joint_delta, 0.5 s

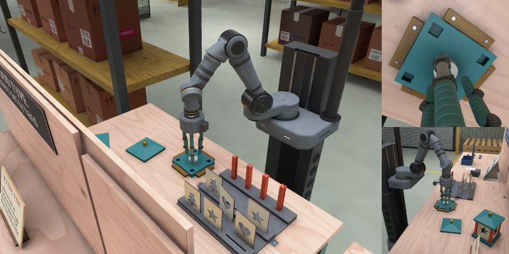R joints 11 10 19 125 -11 43 -107, 486 -133 56, -1 0 -100, 97 -25 -1, 48. Torso joints 730. Base. Camera 1196 726 914, -53 -65 -54, -76 64 -3

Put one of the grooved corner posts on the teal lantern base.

R432495218628529513547483 B500500500
